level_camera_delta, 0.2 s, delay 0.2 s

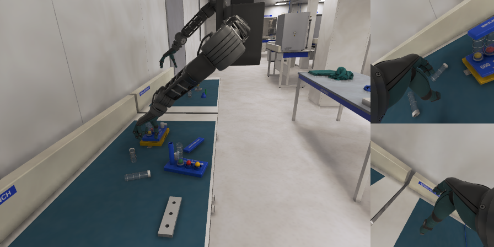R -141 227 1726, 0 100 0, -99 0 17, 96, tips 15 -12 123, 21 106 124, 4 106 125, -13 107 122. L -198 435 918, 0 100 5, 100 0 -5, 57, tips 15 -11 124, 23 -83 126, 6 -83 125, -10 -40 66. Base. Camera 555, -2 38 92, 100 5 0

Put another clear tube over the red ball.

R500500500 L454520492551471506501t500500500i500500500r500500499 B500500500
